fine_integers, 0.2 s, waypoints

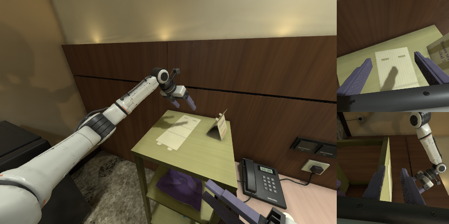R 364 20 34, 35 94 -4, 17 -2 98, 36. L 729 224 104, 60 -28 -75, -23 -96 18, 100. Base. Camera 151 41 384, 79 40 -47, 45 -89 0
36367,1996,3399,5663,21054,20827,3602,72898,22395,10394,27156,-2301,9771,10000,0,0,0

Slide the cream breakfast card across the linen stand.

35142,2895,1052,4791,20217,20141,3602,75977,20836,8669,28684,-1945,10047,10000,-30,2,0
